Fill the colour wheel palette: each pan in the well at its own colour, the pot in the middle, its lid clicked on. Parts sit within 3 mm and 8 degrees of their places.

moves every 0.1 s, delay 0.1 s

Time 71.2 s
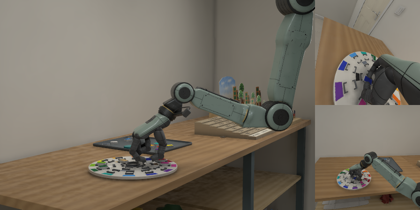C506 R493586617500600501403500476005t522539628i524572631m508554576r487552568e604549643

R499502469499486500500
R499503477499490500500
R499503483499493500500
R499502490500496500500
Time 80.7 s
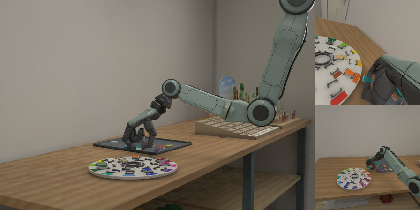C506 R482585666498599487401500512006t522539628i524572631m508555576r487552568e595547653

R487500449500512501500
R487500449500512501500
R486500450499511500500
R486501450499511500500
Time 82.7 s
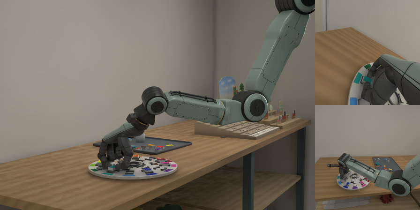C506 R466588604492599490417499556006t522539628i524572631m508555576r487552568e578540628

R500504500
hold
hold
Rt501504499i501496498
Rt500501499i500498499
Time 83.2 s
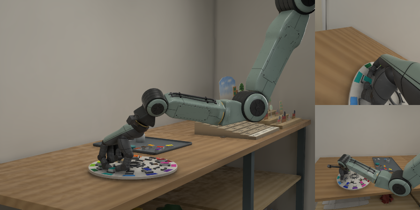C506 R466589604492599490417499556005t522539628i524572631m508555576r487552568e578540628

Rt500499500i500501500
hold
Rt500499500i500501500
Rt500498500
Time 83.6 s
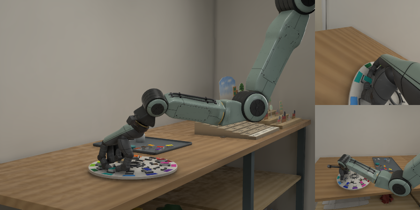C506 R466590604492599490417499556007t522538628i524574631m508555576r487552568e578540628

Rt500496500i500503499
Rt500493502i499508499m500499504r500499503
Rt500495500i499509499m500498508r500499506
Rt500497500i499505500m500498509r500499506
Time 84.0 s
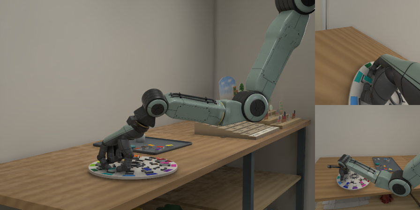C506 R466590604492599490417499556013t522534628i524577630m508554577r487552568e578540628

Rm500499508r500499506
R500499501m500500505r500498505
R500497501i500500501m500500504r500498505
R500493501
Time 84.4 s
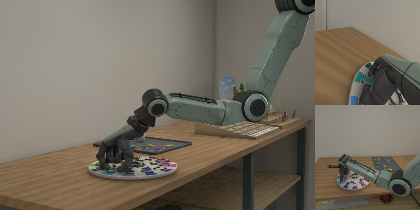C506 R466589604492599490417499556017t522531628i523582630m508552588r487549577e578540628

R500490501i500499500
R504490509500498500500
R508491519500496500500
R513493531500493500500
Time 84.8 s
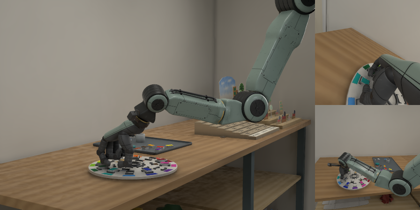C506 R467586605492599490417499555016t522531628i523581630m508552589r487548579e579540629

R516494540500491500500
R519496546500490500500
R520498549500489500500
R520499551500489500500
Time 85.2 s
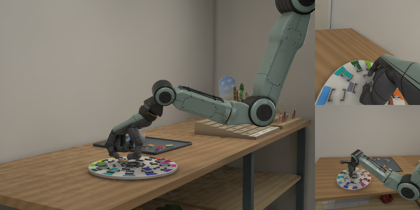C506 R475583625494599489409499542016t522531628i523581630m508552589r487548579e591546640

R520499551500489500500
R521500550500489500500
R521500550500489499500
R521500551501488499500
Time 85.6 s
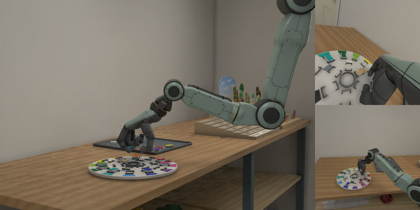C506 R483583644495599487404499528016t522531628i523581630m508552590r487548579e599549646

R520501551501488500500
R520502550500489500500
R520501550500489499500
R521501551501489499500
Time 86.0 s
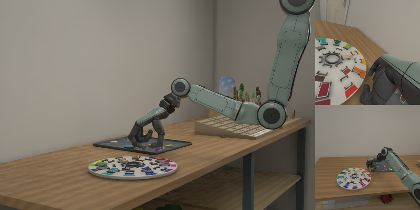C506 R493583670498599486400499508016t522531628i523581630m508552589r487548579e603549653

R521502551501489499500
R520502551501488499500
R520502550501488499500
R520502549500489499500
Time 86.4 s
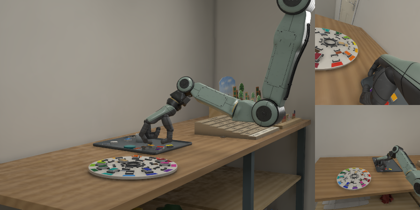C506 R502584692500599487401499490016t522531628i523581630m508552590r487548579e599547662

R519503548500490499500
R517503542501491500500
R514503534501492500500
R510504525500494499500
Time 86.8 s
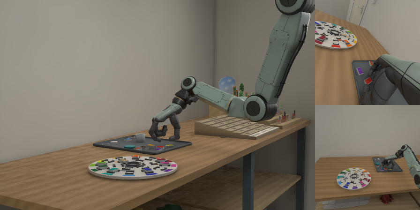C506 R509585710502599487403499476016t522531628i523581630m508552590r487548579e596545670

R506504516500496499500
R503502508
hold
hold
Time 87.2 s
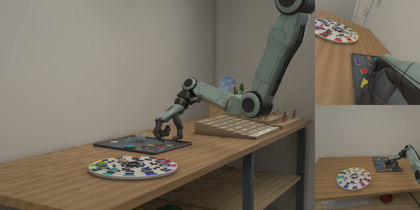C506 R512586718503599487405499470016t522531628i523581630m508552590r487548579e594543676

hold
R500505500
R500509500500499500500
R500510499
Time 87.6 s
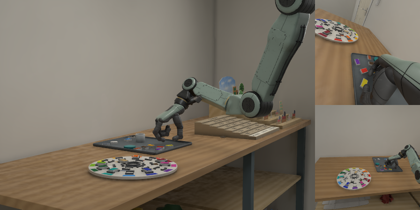C506 R512587718504599487405500470016t522531628i523581630m508552590r487548579e594543676

R500508500
R500506500
R500504500
hold
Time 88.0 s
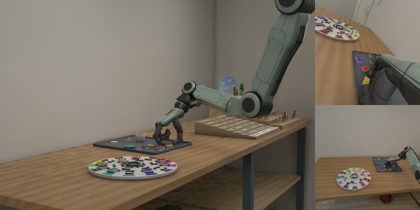C506 R512591718504599487405500469016t522531628i523581630m508552590r487548579e594543676

hold
R500500500
hold
Rt500501500i500498500
Rt500505500i500495500
hold
Ri500495500
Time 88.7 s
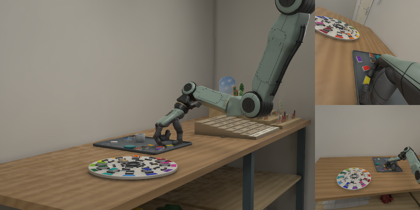C506 R512591718504599487405500469013t522534629i523578631m508552589r487548579e594543676

Rt500498500i500499500
Rt501501499i501497498m500500499r500500499
Rt501504498i501495497m500499496r500500496
hold
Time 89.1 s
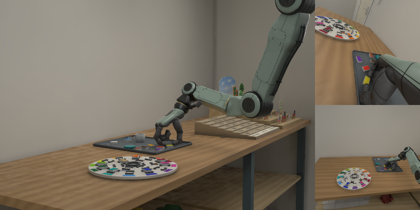C506 R512591718504599487405500469012t522533629i524577630m508552588r487548578e594543676

Rt500506498i501494498m500500496r500500496
Rm500500496r500500497
Rm500500496r500500497
R500499500m500500496r500501497
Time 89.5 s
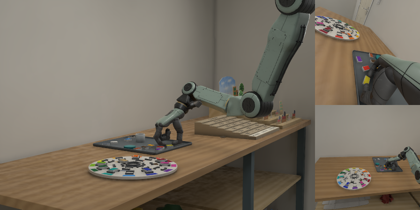C506 R512591718504599487405500469012t522534629i524577631m508552583r487548574e594543676

R500498500m500500496r500501497
R500494500
R499491499m500501497r500501497
R495489492500502500500
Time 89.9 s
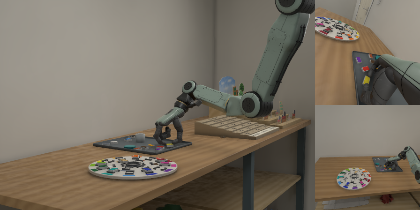C506 R512589718504599487405500469012t522534629i524577631m508552579r487549571e594543676

R489490484500505500500
R482492475500508500500m500501498r500501498
R476493468500511500500
R473495462500513500500
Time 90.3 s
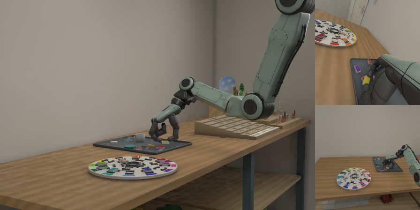C506 R506585710503599487402500479012t522534629i524577631m508553576r487551568e594544672

R471496459500514500500
R470497457500514500500
R469498457500514501500
R470499457500514501500
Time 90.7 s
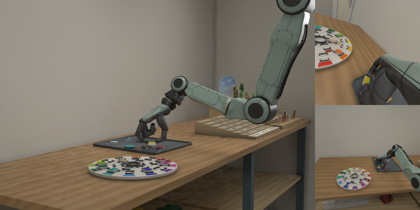C506 R493584691501599487400501500013t522534629i524577631m508553576r487551567e595546662

R470498457500514501500
R470499457500514501500
R469500458500514501500
R469500458500515501500
